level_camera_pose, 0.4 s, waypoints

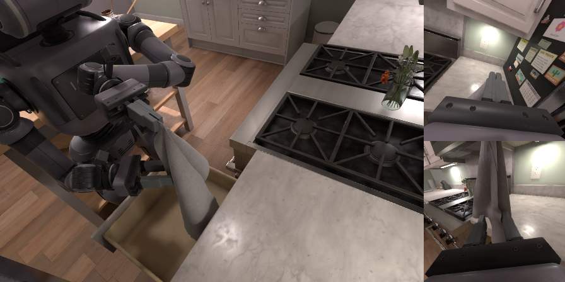R -169 472 328, 100 7 4, 5 -10 -99, 36. L -150 298 328, 76 13 -64, -62 -14 -77, 2. Camera 1537, -10 74 66, 99 13 0
R458618332600507504505490401036 L463575332576513436438486423002

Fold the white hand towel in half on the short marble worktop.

R458618332600506504505490401000 L463575332576513436438485423000
